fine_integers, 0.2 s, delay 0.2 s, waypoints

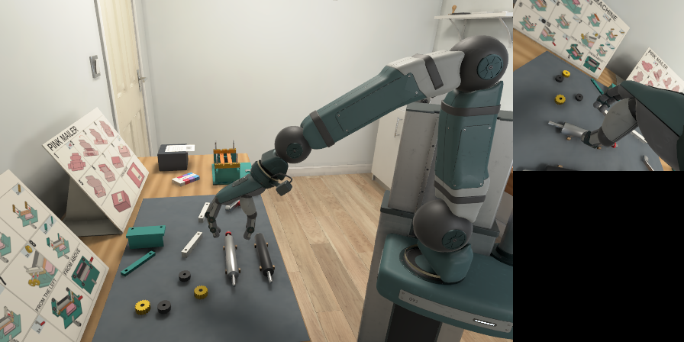R 266 -417 114, 9 -2 -100, 31 -95 5, 52, tips 15 12 124, 24 79 126, 6 80 125. Base. Camera 806 -103 527, -83 -39 -39, -43 90 1
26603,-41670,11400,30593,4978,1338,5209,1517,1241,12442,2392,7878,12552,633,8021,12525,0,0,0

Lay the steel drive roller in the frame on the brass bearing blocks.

24879,-43014,8409,29746,8399,-1746,3772,1523,1983,12394,2343,7489,12507,633,7631,12486,2,0,-2
